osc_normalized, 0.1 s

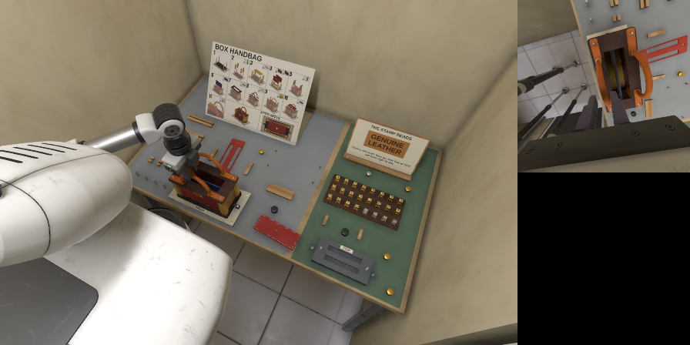R 496 139 227, 0 0 -100, 100 -1 0, 24. Base. Camera 142 -304 1007, 47 27 -84, 44 -89 -4

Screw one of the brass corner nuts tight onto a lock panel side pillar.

[-0.001, -0.061, 0.037, -0.002, 0.005, -0.090, 0.35, 0.000, 0.000, 0.000]
